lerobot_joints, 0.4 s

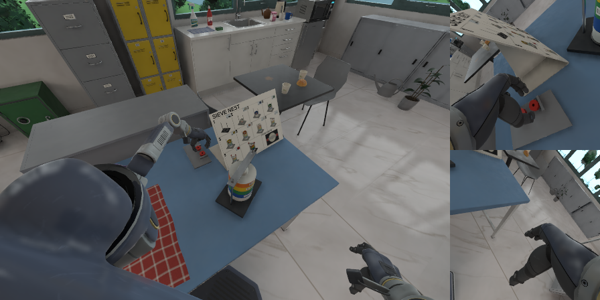R joints 60 -19 -28 126 13 -79 -35, 353 -266 902, 0 1 -100, 100 0 0, 96, tips 15 -12 123, 21 102 125, 4 107 125, -12 107 122, -28 105 102. L joints 63 50 -57 56 70 -66 -55, 545 441 875, -1 0 -100, -87 49 1, 45, tips 15 -17 124, 23 -77 125, 7 -77 125, -10 -41 66, -22 -39 60. Torso joints 651. Base. Head 30 48. Camera 101 41 1511, 58 33 -75, 50 -87 0
{"right_j1.pos": 59.9, "right_j2.pos": -18.6, "right_j3.pos": -27.9, "right_j4.pos": 125.8, "right_j5.pos": 12.6, "right_j6.pos": -78.6, "right_j7.pos": -34.9, "right_grip.pos": 100, "right_thumb_x.pos": 15.1, "right_thumb_y.pos": -11.9, "right_thumb_z.pos": 123.1, "right_index_x.pos": 20.6, "right_index_y.pos": 101.6, "right_index_z.pos": 125.5, "right_middle_x.pos": 4.2, "right_middle_y.pos": 106.7, "right_middle_z.pos": 124.8, "right_ring_x.pos": -12.4, "right_ring_y.pos": 107.0, "right_ring_z.pos": 121.7, "right_little_x.pos": -28.2, "right_little_y.pos": 104.8, "right_little_z.pos": 101.9, "left_j1.pos": 63.5, "left_j2.pos": 50.5, "left_j3.pos": -56.9, "left_j4.pos": 55.7, "left_j5.pos": 69.6, "left_j6.pos": -66.2, "left_j7.pos": -55.2, "left_grip.pos": 47, "left_thumb_x.pos": 14.6, "left_thumb_y.pos": -16.5, "left_thumb_z.pos": 124.1, "left_index_x.pos": 23.4, "left_index_y.pos": -76.7, "left_index_z.pos": 125.0, "left_middle_x.pos": 6.5, "left_middle_y.pos": -77.0, "left_middle_z.pos": 125.4, "left_ring_x.pos": -9.8, "left_ring_y.pos": -40.5, "left_ring_z.pos": 65.9, "left_little_x.pos": -21.5, "left_little_y.pos": -38.9, "left_little_z.pos": 59.7, "t1.pos": 651.3, "forward.pos": 0.0, "left.pos": 0.0, "turn_left.pos": 0.0, "pan.pos": 29.9, "tilt.pos": 48.1}

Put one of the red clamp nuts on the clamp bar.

{"right_j1.pos": 59.9, "right_j2.pos": -18.7, "right_j3.pos": -27.9, "right_j4.pos": 125.8, "right_j5.pos": 12.7, "right_j6.pos": -78.7, "right_j7.pos": -34.9, "right_grip.pos": 100, "right_thumb_x.pos": 15.0, "right_thumb_y.pos": -12.0, "right_thumb_z.pos": 123.4, "right_index_x.pos": 20.9, "right_index_y.pos": 105.7, "right_index_z.pos": 123.4, "right_middle_x.pos": 4.1, "right_middle_y.pos": 106.7, "right_middle_z.pos": 124.9, "right_ring_x.pos": -12.5, "right_ring_y.pos": 107.2, "right_ring_z.pos": 122.1, "right_little_x.pos": -28.2, "right_little_y.pos": 104.9, "right_little_z.pos": 101.2, "left_j1.pos": 60.9, "left_j2.pos": 49.8, "left_j3.pos": -55.8, "left_j4.pos": 50.3, "left_j5.pos": 69.7, "left_j6.pos": -62.3, "left_j7.pos": -57.8, "left_grip.pos": 47, "left_thumb_x.pos": 14.7, "left_thumb_y.pos": -16.4, "left_thumb_z.pos": 124.1, "left_index_x.pos": 23.3, "left_index_y.pos": -76.6, "left_index_z.pos": 125.0, "left_middle_x.pos": 6.5, "left_middle_y.pos": -77.1, "left_middle_z.pos": 125.3, "left_ring_x.pos": -9.8, "left_ring_y.pos": -40.4, "left_ring_z.pos": 65.1, "left_little_x.pos": -21.3, "left_little_y.pos": -38.8, "left_little_z.pos": 59.7, "t1.pos": 651.3, "forward.pos": 0.0, "left.pos": -0.2, "turn_left.pos": 0.0, "pan.pos": 29.9, "tilt.pos": 48.1}
